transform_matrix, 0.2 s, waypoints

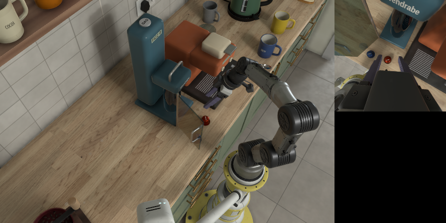R 251 -67 145, 40 21 -89, 45 -89 0, 48. Camera -77 564 1109, 36 -42 -83, -78 -63 -1
matrix: 0.795 0.454 0.401 0.251 0.405 -0.891 0.206 -0.067 0.451 -0.001 -0.892 0.145; gripper: 0.048

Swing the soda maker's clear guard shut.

matrix: 0.764 0.562 0.317 0.238 0.518 -0.827 0.218 -0.070 0.385 -0.002 -0.923 0.102
